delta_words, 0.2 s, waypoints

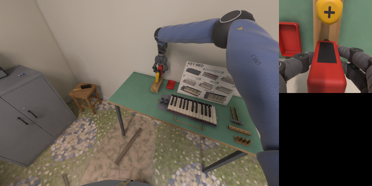R 196 544 878, 8 98 16, -91 0 42, 36, tips 0 -29 176, 15 30 178, -15 30 178. Base. Camera 702, 0 69 73, 100 1 0

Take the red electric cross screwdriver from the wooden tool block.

R up 13 away 1 close 15t500528489i500478493m500478493 B500500500
